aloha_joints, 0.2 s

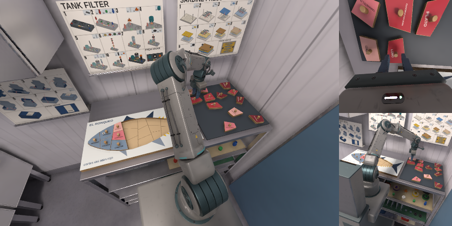R joints -9 50 -54 86 43 65 29, 587 -232 65, 0 0 -100, -99 -14 0, 33. Torso joints 532. Base. Head -17 49. Camera -2 127 641, 63 -19 -75, -29 -96 0
[-0.153, 0.878, -0.935, 1.506, 0.749, 1.143, 0.505, 0.30, 0.532, 0.000, 0.000, 0.000, -0.295, 0.850]

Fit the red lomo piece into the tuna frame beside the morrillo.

[-0.148, 0.897, -0.916, 1.520, 0.765, 1.111, 0.495, 0.30, 0.532, 0.000, 0.000, 0.000, -0.296, 0.850]
